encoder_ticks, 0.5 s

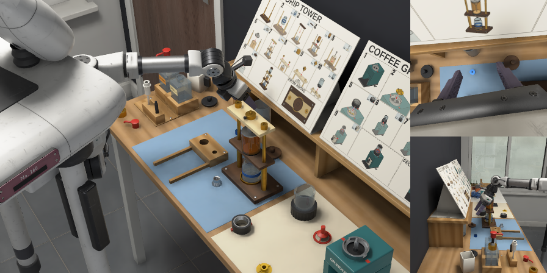R joints -52 90 93 99 110 62 139, 874 -3 159, 51 -11 -86, -20 -98 0, 73. Torso joints 672. Camera -439 -973 1329, 59 51 -62, 62 -78 -5
1460,3074,3108,3173,3301,2754,3630,73,672

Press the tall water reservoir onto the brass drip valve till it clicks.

1397,2873,3167,3187,3761,2552,3472,73,672
